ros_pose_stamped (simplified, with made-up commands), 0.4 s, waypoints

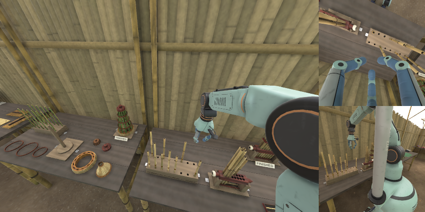R 497 75 362, 0 -1 -100, 17 99 -1, 32, tips 0 -24 146, 21 12 146, -21 12 146. Base. Head 11 34. Camera 57 227 854, 82 16 -56, 19 -98 0
pose: {position: {x: 0.4965, y: 0.0753, z: 0.3616}, orientation: {x: -0.085, y: -0.996, z: 0.005, w: 0.001}}
gripper: {position: 0.0318}
thumb: {thumb_x: 0.0000, thumb_y: -0.0237, thumb_z: 0.1461}
index: {index_x: 0.0206, index_y: 0.0121, index_z: 0.1464}
middle: {middle_x: -0.0209, middle_y: 0.0119, middle_z: 0.1463}
base: {forward: 0.0000, left: 0.0000, turn_left: 0.000}
head: {pan: 0.190, tilt: 0.590}

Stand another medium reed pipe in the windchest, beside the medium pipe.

pose: {position: {x: 0.5081, y: 0.1433, z: 0.3303}, orientation: {x: -0.103, y: -0.995, z: -0.002, w: -0.001}}
gripper: {position: 0.0320}
thumb: {thumb_x: 0.0000, thumb_y: -0.0236, thumb_z: 0.1460}
index: {index_x: 0.0214, index_y: 0.0117, index_z: 0.1463}
middle: {middle_x: -0.0215, middle_y: 0.0125, middle_z: 0.1463}
